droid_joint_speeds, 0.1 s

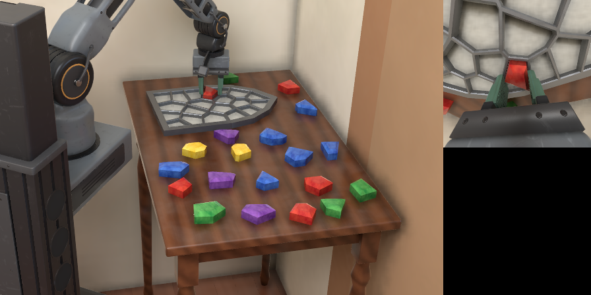R joints 17 46 90 0 43 142, 549 -147 811, 1 -1 -100, -37 93 -1, 39. Torso joints 460. Base. Camera -1126 -833 1680, 81 31 -50, 38 -93 3

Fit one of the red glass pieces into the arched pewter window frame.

[0.00, 0.00, 0.00, 0.00, 0.00, 0.00, 0.43, 0.000, 0.000, 0.000, 0.00]
